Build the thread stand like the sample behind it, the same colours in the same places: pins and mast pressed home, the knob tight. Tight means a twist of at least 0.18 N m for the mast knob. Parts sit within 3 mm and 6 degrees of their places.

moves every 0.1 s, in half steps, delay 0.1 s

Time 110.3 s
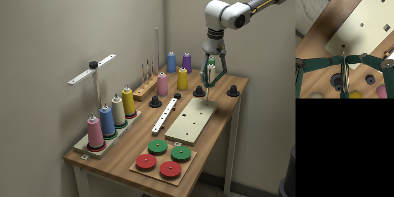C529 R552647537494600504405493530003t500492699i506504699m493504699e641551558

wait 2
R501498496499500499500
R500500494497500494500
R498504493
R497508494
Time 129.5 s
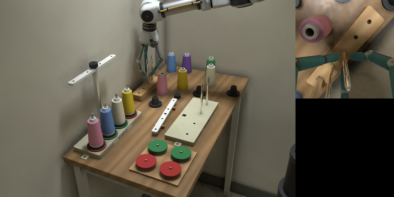C529 R491654582493600504405492530019t500484699i514508699m486508700e579560544

R503502497t500504500i497498500m503498500
Rt500504501m503498501
Rt500502501i499499501m501499501
Rt500505500i497498500m504498500
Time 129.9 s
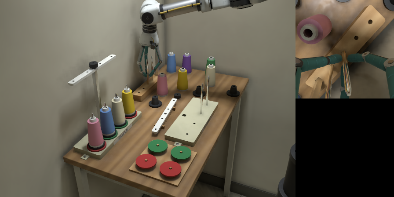C529 R491655582493600504405492530012t500488700i511506699m489506699e579560544

Rt500505500i496498500m504498500
Rt500505500m504498500
Rt500501499i499499499m501499499
Rt500505498i494496497m507496497
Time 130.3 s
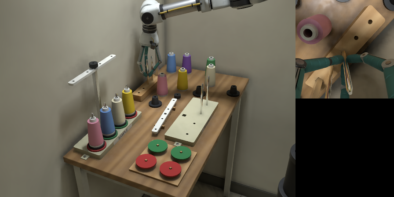C529 R491655582493600504405492530005t500492700i509505700m492505700e579560544

Rt500508496i489494495m511494495
Rt500508497i490494496m510494496
hold
hold
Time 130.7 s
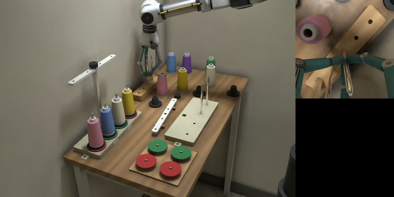C529 R491655582493600504405492530003t500493699i508504699m493504699e579560544

R501472496t500510496i485492494m514491493
R503446494t500512496i484491493m516490493e508474512
R504410487i484491493m517491493e518454525
R509392473
